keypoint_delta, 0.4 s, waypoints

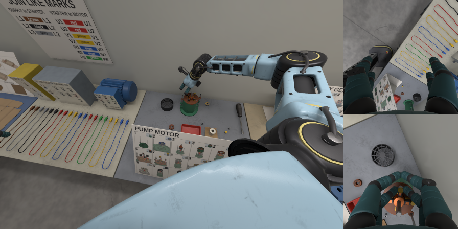R 80 530 521, -27 94 21, 54 -3 84, 0, tips 18 -6 131, 19 7 130, -19 12 131, -19 -13 131. L -495 333 75, 0 100 0, -44 0 90, 112, tips 19 66 131, 19 -66 131, -19 -66 131, -19 66 131. Base. Head -26 57. Camera 686, 0 84 54, 100 0 0

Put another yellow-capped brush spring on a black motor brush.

R501514499497501497502500505t500502499i500497499m500494498r500506498 L500500500 B500500500 E501500
